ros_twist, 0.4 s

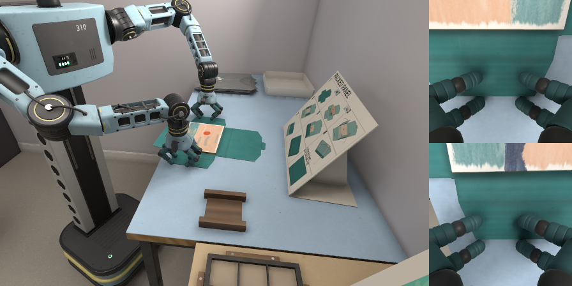R 474 61 -3, -3 7 -100, 94 34 0, 38, tips 19 -27 112, 19 27 112, -19 27 111, -19 -27 111. L 372 381 -2, 3 -8 -100, -94 -34 0, 38, tips 19 27 112, 19 -27 112, -19 -27 112, -19 27 112. Base. Camera 910 -458 532, -42 72 -56, 85 52 3

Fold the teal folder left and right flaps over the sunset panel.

right_twist: {linear: {x: -0.003, y: 0.008, z: 0.036}, angular: {x: 0.00, y: 0.00, z: 0.00}}
right_gripper: {position: 0.038}
right_thumb: {thumb_x: 0.000, thumb_y: 0.000, thumb_z: 0.000}
right_index: {index_x: 0.000, index_y: 0.000, index_z: 0.000}
right_middle: {middle_x: 0.000, middle_y: 0.003, middle_z: 0.001}
right_ring: {ring_x: 0.000, ring_y: 0.000, ring_z: 0.000}
left_twist: {linear: {x: 0.003, y: -0.008, z: 0.035}, angular: {x: 0.00, y: 0.00, z: 0.00}}
left_gripper: {position: 0.039}
left_thumb: {thumb_x: 0.000, thumb_y: 0.000, thumb_z: 0.000}
left_index: {index_x: 0.000, index_y: 0.000, index_z: 0.000}
left_middle: {middle_x: 0.000, middle_y: 0.000, middle_z: 0.000}
left_ring: {ring_x: 0.000, ring_y: 0.000, ring_z: 0.000}
cmd_vel: {linear: {x: 0.000, y: 0.000}, angular: {z: 0.000}}
